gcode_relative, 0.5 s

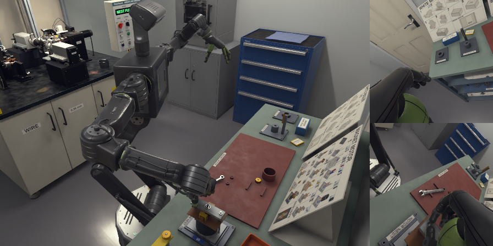R 320 -505 111, 0 -1 -100, 11 99 -1, 0, tips 18 35 106, 19 55 108, 6 44 68, -10 40 60, -21 40 55. L 334 302 306, 0 0 -100, -100 0 0, 96, tips 15 12 123, 21 -106 124, 4 -106 125, -13 -107 122, -28 -104 102. Base. Camera 376 -1083 775, -13 84 -53, 99 15 -1

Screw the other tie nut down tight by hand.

T1 G91 G1 X-1.7 Y-3.8 Z0.3 A0.0 B0.0 C-55.6 S0.0
T1 M100 (middle) 0.1 0.6 -3.8
T1 M100 (ring) -0.4 1.3 -2.4
T1 M100 (little) -0.4 1.4 -2.7
T2 G91 G1 X-1.2 Y-0.4 Z0.4
